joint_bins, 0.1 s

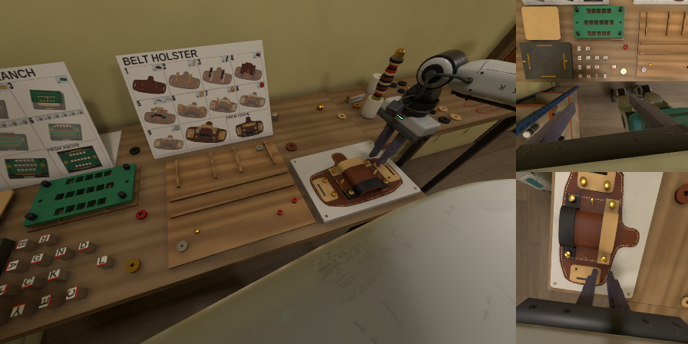R joints 70 95 -79 102 -90 82 -75, 340 -535 39, 0 0 -100, 99 -13 0, 23. L joints 142 68 -100 117 127 -114 56, 300 310 314, 0 0 -100, 0 -100 0, 128. Torso joints 369. Base. Head -25 52. Camera 138 -32 473, 56 -26 -79, -43 -90 0

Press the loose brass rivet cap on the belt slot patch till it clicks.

128 128 128 128 128 128 128 45 128 128 128 128 128 128 128 255 128 128 128 128 128 128
